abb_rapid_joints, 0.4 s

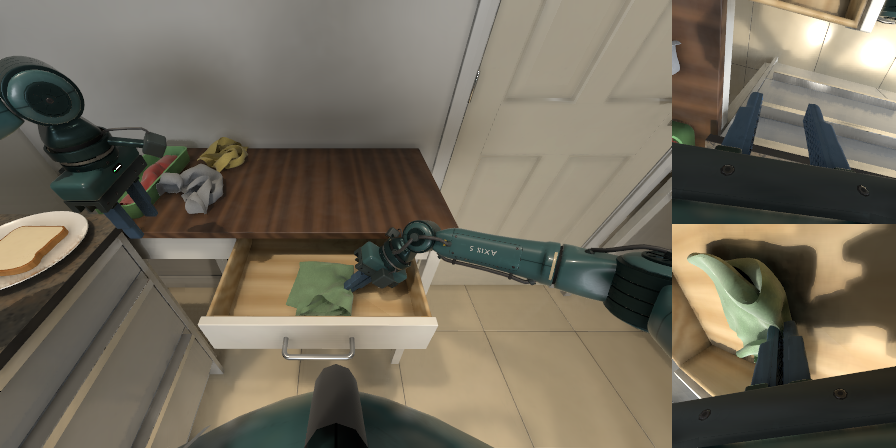R joints 65 34 -91 85 -77 46 -144, 477 -34 763, -1 64 -77, 0 -77 -64, 2. L joints 103 66 -93 106 94 -93 -51, 450 330 988, 9 0 -100, -100 1 -9, 40. Torso joints 349. Base. Head 0 42. Camera 113 0 1283, 74 0 -67, 0 -100 0
T_ROB_R: MoveAbsJ [65.3,34.2,-90.5,84.8,-76.7,45.6,-144.3], vmax, fine, tool0;
T_ROB_R: g_MoveTo 2.4;
T_ROB_L: MoveAbsJ [103.4,66.3,-93.4,105.6,94.3,-92.8,-51.0], vmax, fine, tool0;
T_ROB_L: g_MoveTo 39.9;
Set_torso [348.6];
Set_base [0.0,0.0,0.0];
Set_head [0.0,41.9];

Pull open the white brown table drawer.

T_ROB_R: MoveAbsJ [65.3,34.2,-90.6,85.0,-76.8,45.6,-144.1], vmax, fine, tool0;
T_ROB_R: g_MoveTo 17.4;
